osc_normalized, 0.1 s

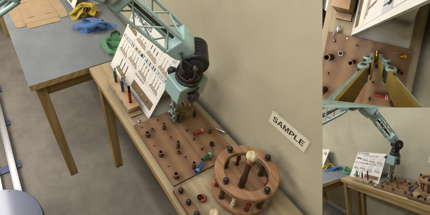R 894 -232 28, -2 23 -97, 100 7 0, 10. Camera 453 -895 869, 35 61 -71, 87 -49 0

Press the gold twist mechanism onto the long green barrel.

[0.001, 0.000, 0.072, 0.000, 0.000, 0.000, 1.00]
